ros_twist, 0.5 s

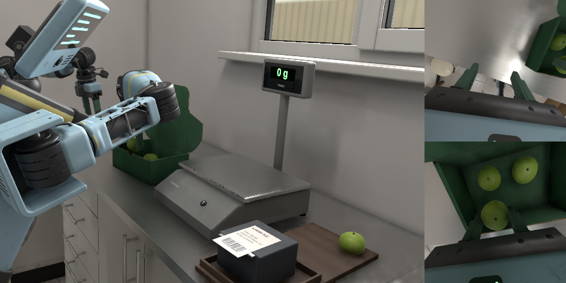R 500 80 94, 9 0 -100, -1 -100 0, 50. L 454 293 170, 17 0 -99, 0 -100 0, 69. Base. Camera -229 -1063 464, 67 70 -25, 73 -68 5

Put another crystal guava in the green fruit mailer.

right_twist: {linear: {x: -0.003, y: -0.001, z: -0.111}, angular: {x: 0.00, y: 0.00, z: 0.02}}
right_gripper: {position: 0.048}
left_twist: {linear: {x: 0.000, y: 0.000, z: 0.000}, angular: {x: 0.00, y: 0.00, z: 0.00}}
left_gripper: {position: 0.069}
cmd_vel: {linear: {x: 0.000, y: 0.000}, angular: {z: 0.000}}
